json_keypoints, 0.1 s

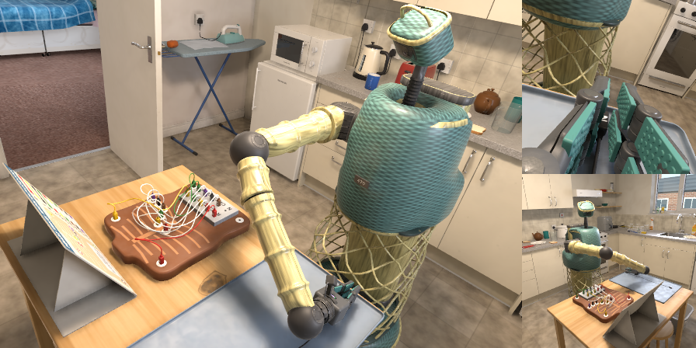R 488 217 42, -96 -6 -27, -6 100 0, 11. Base. Camera 1241 535 846, -61 -60 -51, -75 65 12
{"arm": {"points": [603.5, 224.1, 74.9, 489.2, 201.3, 42.3, 487.3, 232.6, 42.2]}, "base": [0.0, 0.0, 0.000]}

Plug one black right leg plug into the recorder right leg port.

{"arm": {"points": [603.6, 224.0, 76.0, 489.0, 206.9, 43.1, 487.8, 226.9, 43.1]}, "base": [0.0, 0.1, 0.000]}
